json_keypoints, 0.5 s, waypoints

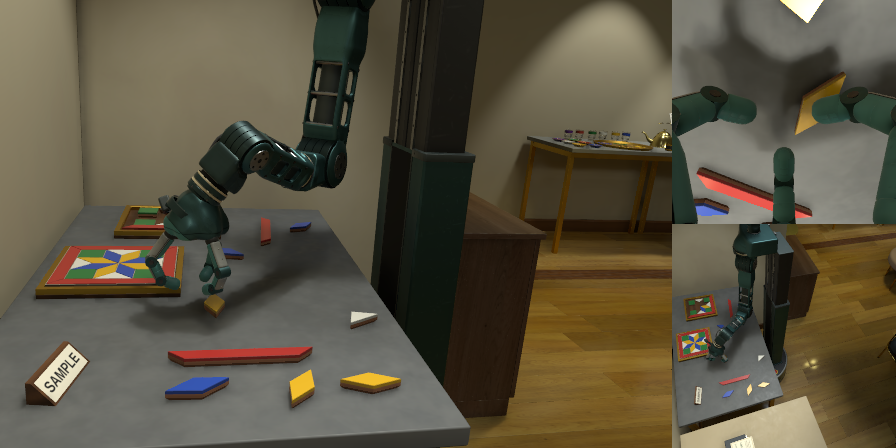R 364 237 43, 1 -1 -100, -100 -2 -1, 48, tips 0 -32 136, 28 16 136, -28 16 136. Base. Camera 420 1167 419, -28 -92 -27, -96 27 7
{"arm": {"points": [363.4, 237.7, 163.4, 398.2, 237.4, 43.6, 330.4, 236.3, 43.1], "thumb": [0.0, -32.2, 136.3], "index": [28.1, 16.3, 136.5], "middle": [-27.7, 16.0, 136.2]}, "base": [0.0, 0.0, 0.000]}

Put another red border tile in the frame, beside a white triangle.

{"arm": {"points": [315.6, 391.6, 148.3, 347.2, 405.5, 28.5, 285.0, 377.9, 28.2], "thumb": [0.0, -32.0, 136.1], "index": [28.6, 16.0, 136.6], "middle": [-27.6, 15.9, 135.8]}}
